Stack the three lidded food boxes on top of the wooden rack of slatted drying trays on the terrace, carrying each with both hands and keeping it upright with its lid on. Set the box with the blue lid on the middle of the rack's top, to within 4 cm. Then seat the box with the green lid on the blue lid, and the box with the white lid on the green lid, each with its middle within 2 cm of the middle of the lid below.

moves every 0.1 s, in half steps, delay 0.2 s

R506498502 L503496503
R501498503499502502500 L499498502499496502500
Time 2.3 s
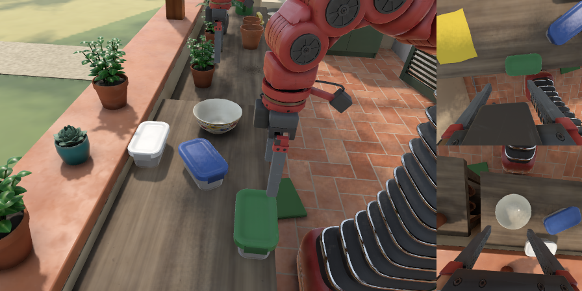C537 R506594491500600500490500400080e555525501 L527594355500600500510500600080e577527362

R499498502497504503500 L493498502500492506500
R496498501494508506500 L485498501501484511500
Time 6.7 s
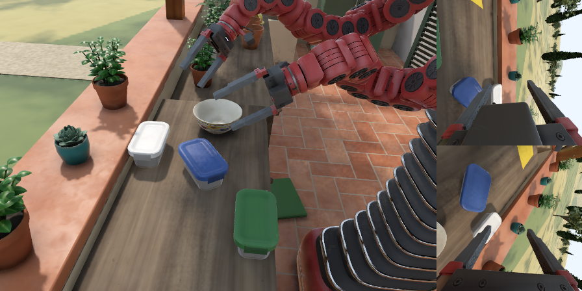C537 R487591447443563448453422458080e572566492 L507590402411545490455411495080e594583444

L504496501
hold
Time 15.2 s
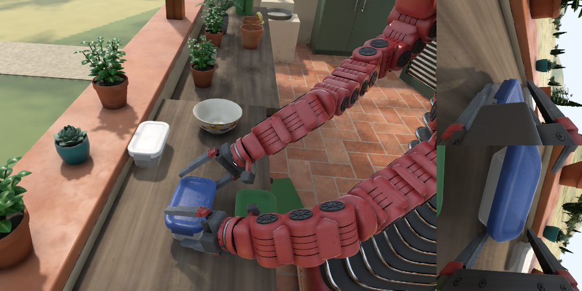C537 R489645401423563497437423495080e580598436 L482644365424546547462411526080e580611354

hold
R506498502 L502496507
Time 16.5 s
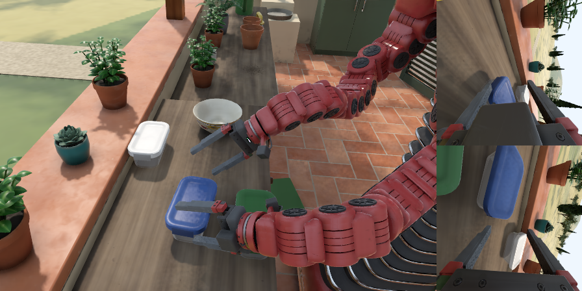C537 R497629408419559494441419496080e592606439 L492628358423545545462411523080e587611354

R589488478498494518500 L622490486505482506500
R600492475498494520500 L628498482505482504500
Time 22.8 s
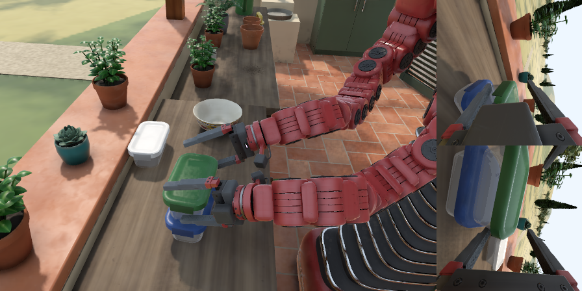C537 R489624402408538497462408496080e590610436 L482624364412537531466407514080e581619367

L501508509
R505502491
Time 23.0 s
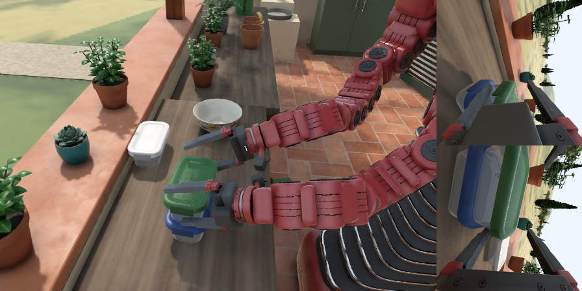C537 R489626402408538497462408496080e591611436 L482626364412537531466407514080e581620368

R505502491496498501500
hold
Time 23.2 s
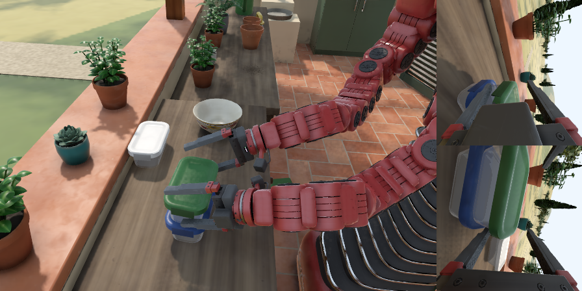C537 R489626402407538496463407497079e591611436 L482626364412537531466407514080e581620368

hold
R503494490
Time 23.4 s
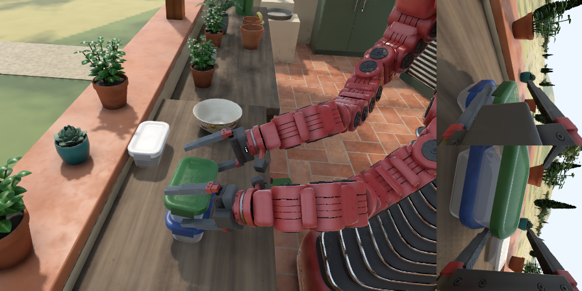C537 R490627402407538496462407497080e591612436 L482626364412537531466407514079e581620367

L501500509
R507492498 L502500501
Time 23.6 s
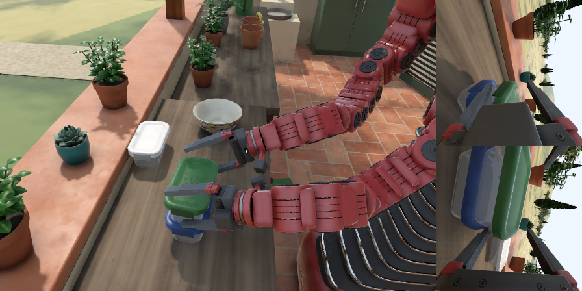C537 R490627402407538497462407497080e591612436 L482626364412537531466407514080e581620367

R510492507 L502498492
R517488518 L507496479503502499500
R524486529 L513488466
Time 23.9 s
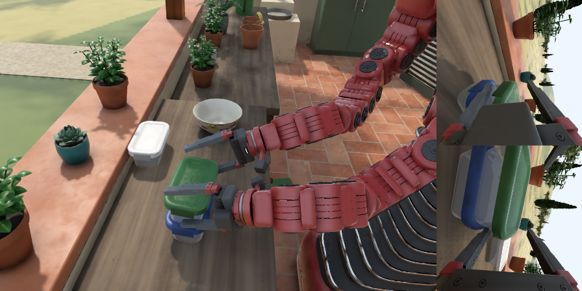C537 R490627402407538496462407497080e591612436 L482626364413537532466407514080e581620367

R535470536 L520468458501500498500
R535448541 L522446457499500497500
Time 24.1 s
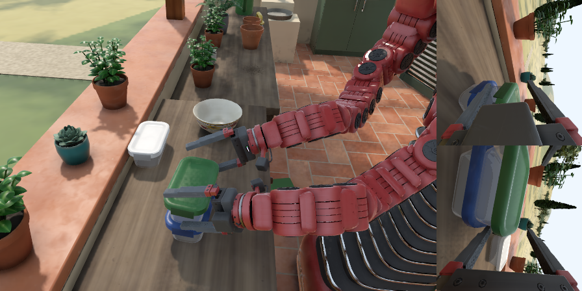C537 R492626404408538495462407498080e593614437 L483626361413537532465407513080e582619364

R525418539499500497500 L515416473499500496500
R509402538499500496500 L503398499498500493500
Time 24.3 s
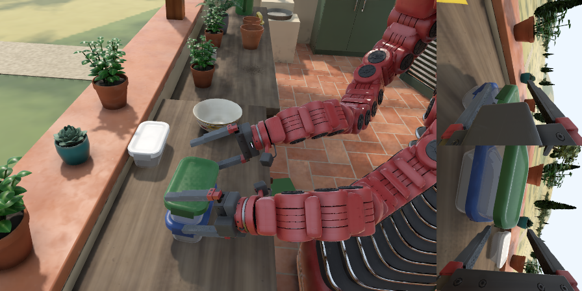C537 R494623407407537494463407498080e596615438 L484623358413538532465407513080e582616361

R481404555500500494500e466430521 L485408541497502491500
R459428575501500492500e449436541 L466430580495502488500
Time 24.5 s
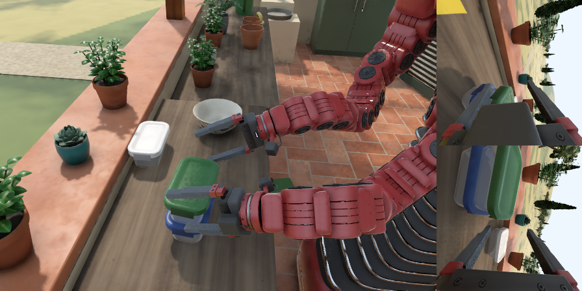C537 R496616410408538494462408498080e597612438 L485616356414539532463408513080e582611358

R441458599501500492500 L454460605495500488500
R434478609501500492500 L448484618495500488500
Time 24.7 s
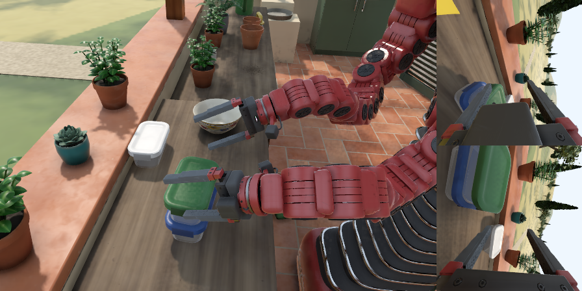C537 R493609415409541494460409498080e593606440 L483609361415542532461409515080e578605360

R433492611500500494500 L449496622497500489500
R435496614500500494500 L449500622497500489500
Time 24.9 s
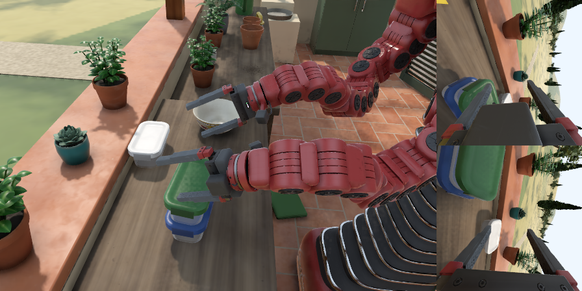C537 R488607423410543494457410498080e588604446 L478607370417545532457411516080e573603367

R435498612498500493500 L449500622497500489500
R435498614499500491500 L449498622495500488500
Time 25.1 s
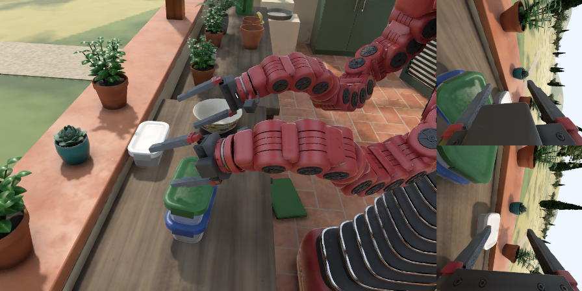C537 R482607432410544495456410498080e583602452 L474607380418548532454412516080e569601373

R435500614499498491500 L449498622495500488500
R435500612499498491500 L447496622495500488500
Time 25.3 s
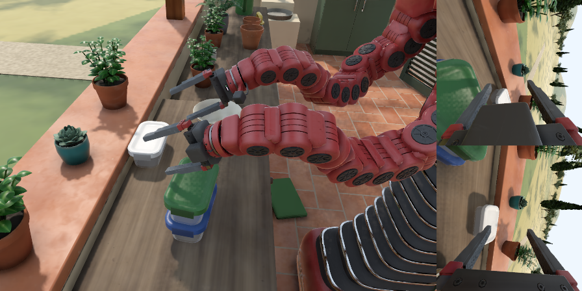C537 R476607441412546494454411498080e578601459 L470608390420552531451414517080e565599380

R435496612498498493500 L449498620495500488500
R438498610499500491500 L450500618495500488500
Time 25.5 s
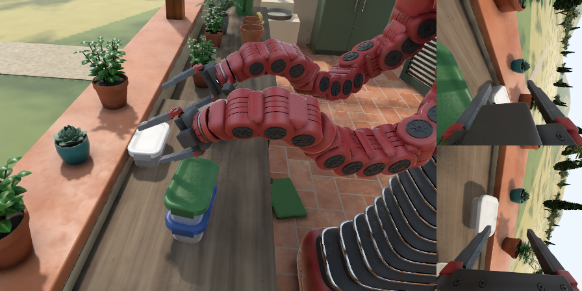C537 R471608450413549494451413498080e572599467 L465608399422555531448416518080e561595386

R442500603 L455498609495500490500
R450496591500500494500 L461498597497500491500
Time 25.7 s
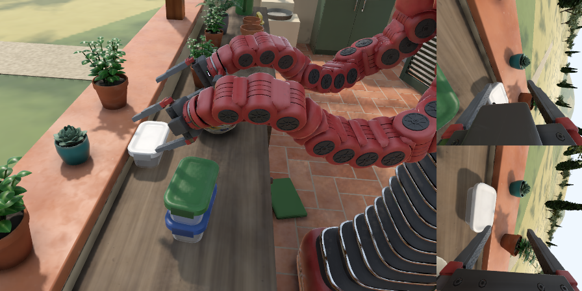C537 R465608459414551494449414498080e567596475 L460608409424558530445419519080e557591392

R462500572500498494500 L471496577496500492500
R472496554 L479494554497500495500
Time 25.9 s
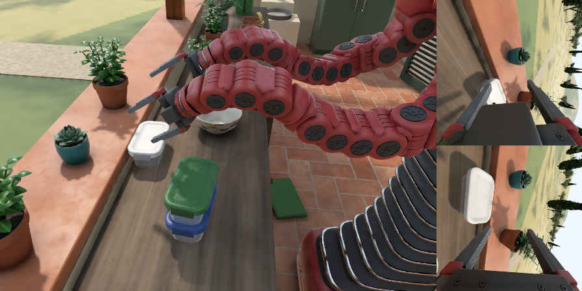C537 R460608467415552494448415498080e563592482 L457609418426561530443421521080e554586396

R485496535 L490498532e484460510
hold
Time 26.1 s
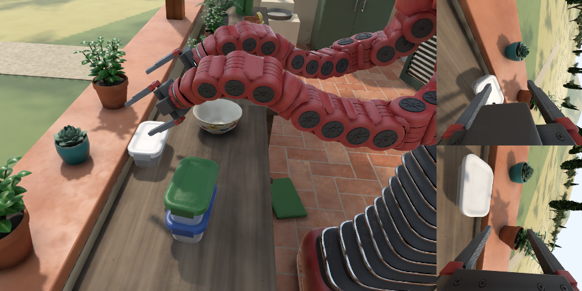C537 R457608472416554494446416498080e561589488 L454608423428563529441422521080e552581399

L501496504
hold
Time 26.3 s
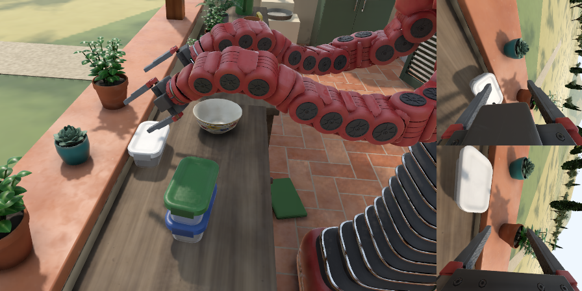C537 R456608474416554494446416498080e560589489 L453608425428563529441422522080e551579400

hold
hold
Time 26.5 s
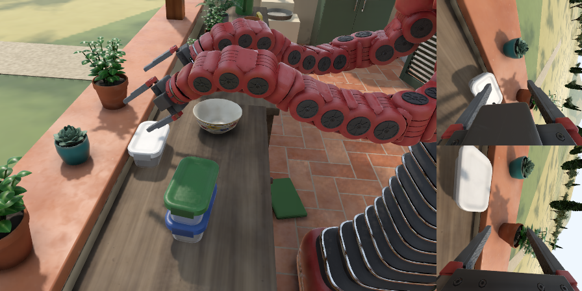C537 R456608474416554494446416498080e560589490 L453608425428563529441422521080e551578400

hold
L504498501
R503496499
hold
L504498501
hold
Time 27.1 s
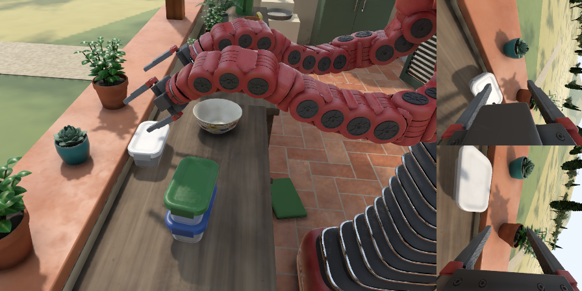C537 R456608474416554493446416498080e560589489 L453608425428563529441422521080e551579400

hold
R502502501 L504502501
R502514501e498506508 L504514501e496512499
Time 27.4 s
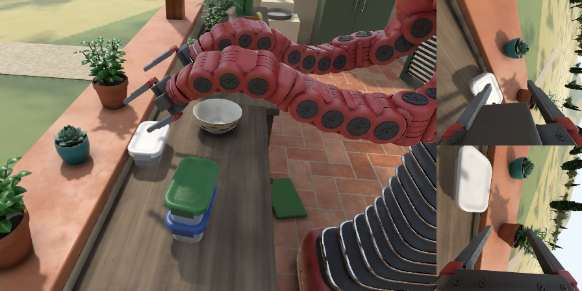C537 R456608474416554493446416498080e560589489 L454608425428563529441422521080e551579400

R502532501e496524505 L503532503e496530499
R504552501e496542505 L501552503e498546499
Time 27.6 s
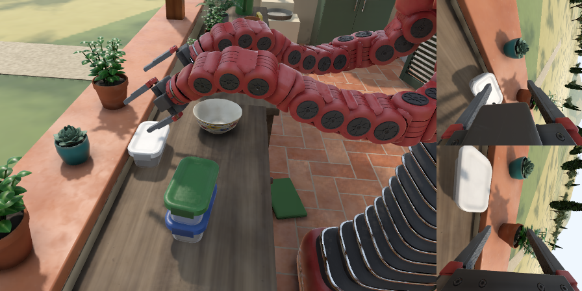C537 R456608474416554493446416498080e560589489 L454609425428563529441422521080e551579400

R503558503e497550503 L501556503e497552501
R503554503e497548503 L502552501e498548499
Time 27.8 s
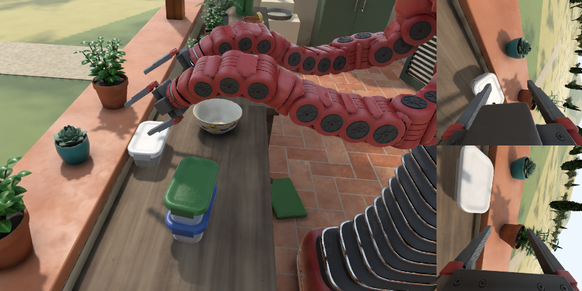C537 R456612474416554493446416498080e560592490 L454613425428563529441422521080e551583400

R501544503e495544503 L504542501e496542501
R504542501e495542503 L504540501e496540499
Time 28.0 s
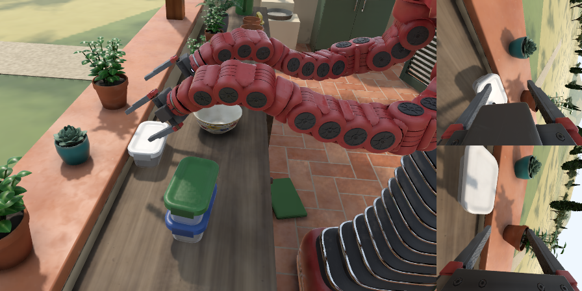C537 R456617474416554494446416498080e560597490 L453618425428563529441422521080e551588400

R502540501e495540503 L504540501e496540501
R504534501e495534503 L501532503e494532498
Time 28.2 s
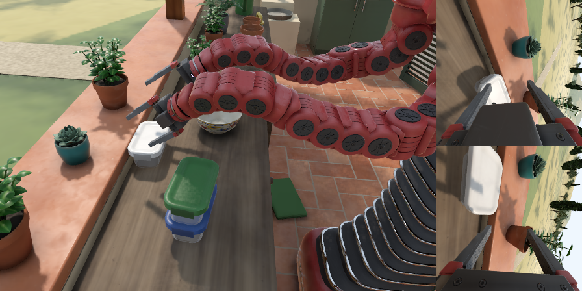C537 R456621474416554493446416498080e560600490 L454622425428563529441422521080e552592400

Re493520502 Le496518499
hold
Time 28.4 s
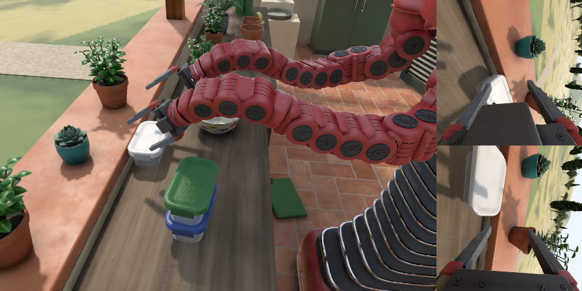C537 R456624474416554493446416498080e560604490 L454625425428563529441422521080e551595400

L504498501
hold
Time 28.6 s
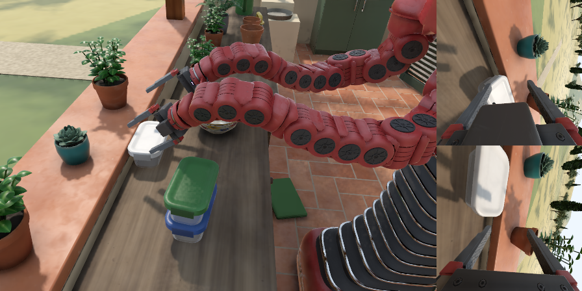C537 R456625474416554493446416498080e560605490 L453626425428563529441422522080e551596400

hold
hold
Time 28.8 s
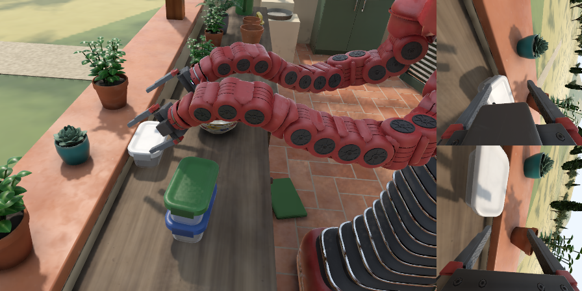C537 R457625474416554493446416498080e560605490 L454626425428563529441422521080e551596400

R501514503 L504512501
R499534504 L506528500500498500500
R497558503503498499500 L506548500498496499500
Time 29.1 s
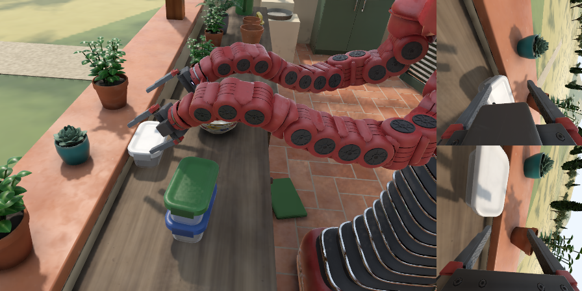C537 R456625474416554493446416498080e560606490 L453626425428563529441422521080e551596400

R494574500 L502562501
R488578492503496499500 L492568506497496501500
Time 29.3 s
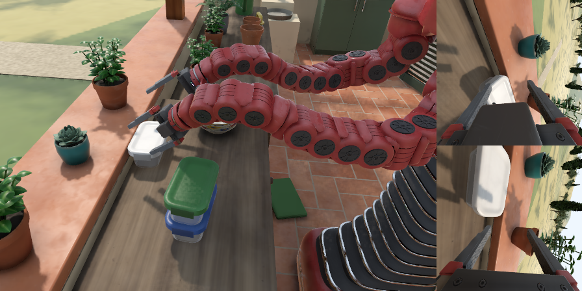C537 R456628474416554493446416498080e560608490 L454629425428563529441422521080e552600400

R485570483 L484570512
R482550477 L477556514
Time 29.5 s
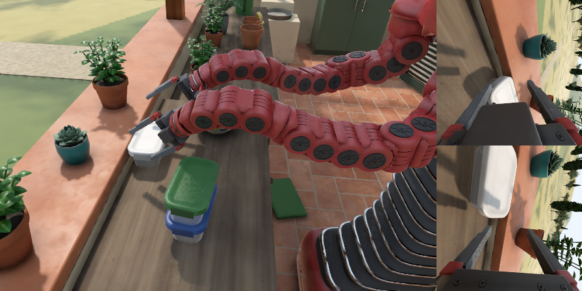C537 R455635474416555494446416497080e560611490 L454634425428563527440423521080e552603401

R483532480 L478540516
R486514479 L479524519
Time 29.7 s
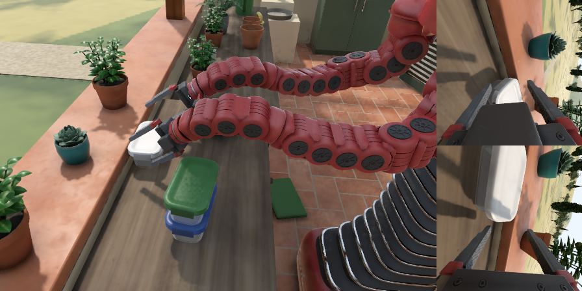C537 R454641472417555493446416496080e559612489 L452640426427563527440422521080e551605402

R489506475 L485514522
R491500474 L490506526
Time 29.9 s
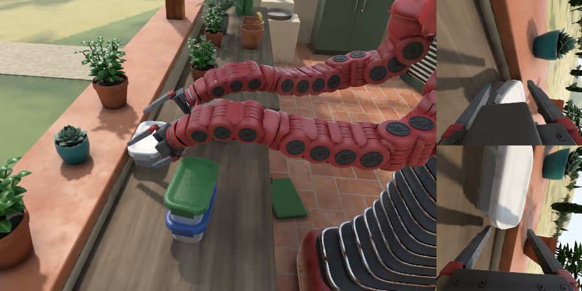C537 R452644471417555493445416496080e558610488 L450644427427563526440423521080e550604403

R497500476 L497506524
R500496481 L500500519
